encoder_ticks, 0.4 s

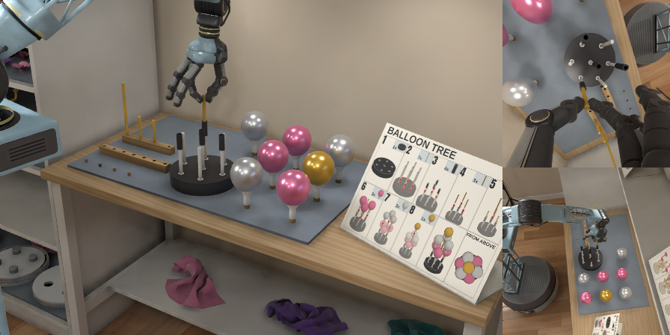R joints 25 50 41 93 -33 56 -133, 755 44 253, -10 5 -99, -94 33 11, 3, tips 0 -14 175, 30 95 177, 0 12 178, -30 95 176. Torso joints 610. Camera -535 -1323 910, 67 61 -43, 68 -74 0
2327,2618,2509,3104,1676,2686,531,3,0,-14,175,30,95,177,0,12,178,-30,95,176,610

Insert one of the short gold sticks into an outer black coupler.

2327,2618,2509,3105,1676,2685,531,7,0,-17,174,30,94,177,0,14,178,-30,95,176,610
